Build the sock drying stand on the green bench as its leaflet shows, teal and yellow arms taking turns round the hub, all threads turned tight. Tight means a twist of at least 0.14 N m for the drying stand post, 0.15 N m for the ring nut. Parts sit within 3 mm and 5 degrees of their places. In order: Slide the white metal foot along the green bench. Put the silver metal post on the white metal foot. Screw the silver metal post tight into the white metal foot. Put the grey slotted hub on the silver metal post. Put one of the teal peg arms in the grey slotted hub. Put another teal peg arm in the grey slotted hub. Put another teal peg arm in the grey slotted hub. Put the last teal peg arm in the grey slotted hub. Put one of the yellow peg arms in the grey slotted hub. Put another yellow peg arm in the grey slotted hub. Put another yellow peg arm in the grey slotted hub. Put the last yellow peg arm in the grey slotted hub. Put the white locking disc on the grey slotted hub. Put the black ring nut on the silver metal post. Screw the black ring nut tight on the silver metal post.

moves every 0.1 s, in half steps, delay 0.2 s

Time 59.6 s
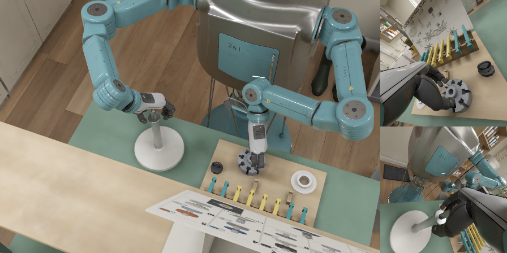C560 R467801432500600500594500534046t515516624i521577625m504577625e429759487 L541835416500600500487500599041t515482624i521425625m505425625e600769409

R500500500500506500500t500509500i500491500m500492500
R500500500500506500500t500512500i500488500m500489500
R500500500500508500500t500501500i500499500m501500500
R500500500500512500500t500506499i500497499m500500499
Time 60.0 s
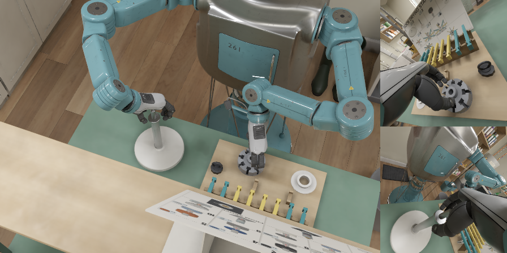C560 R467801432500600500595500532040t515519624i521573626m504574625e428758488 L541835416500600500487500599041t515482624i521425625m505425625e600769409

R500500500500518500500t501514496i499492497m500500499
R502500499500536500500t502519495i499488497m500495499
R502500499500558500500
R502500499500580500500t503519495i499487497m500495499e465488568
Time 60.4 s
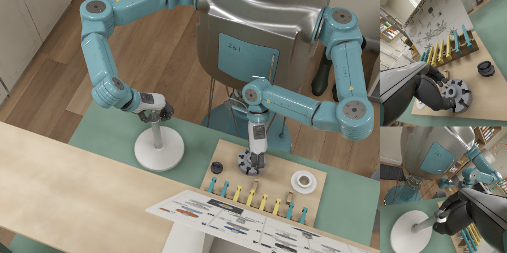C560 R466801432499600500597501523032t514523624i521569625m504571624e427758490 L541835416500600500487500599041t515482624i521425625m505425625e600769409

R499500498500596500500
R499500498498604501500m500497499
R499500498497604499500
R499500498499598498500e490470553
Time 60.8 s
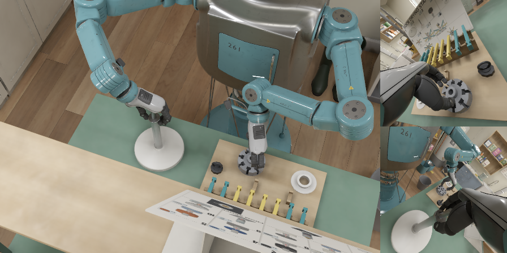C560 R466801432499600501595502469029t514524624i521569625m504567624e421757502 L541835416500600500487500599041t515482624i521425625m505425625e600769409

R499500498499594498500
R499500498499592498500
R499500498499590498500
R499500498500592500500
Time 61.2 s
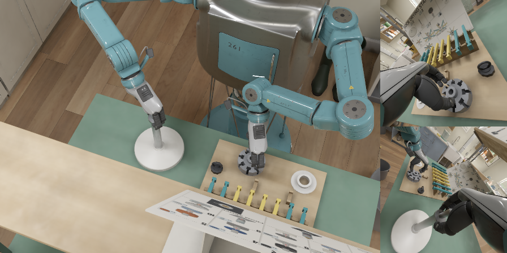C560 R466801432499600501550501413029t514524624i521569625m504567624e418751514 L541835416500600500487500599041t515482624i521425625m505425625e600769409

R499500498500600500500
R497500499500604500500e535460438
R497500499501606502500
R497500497501588502500
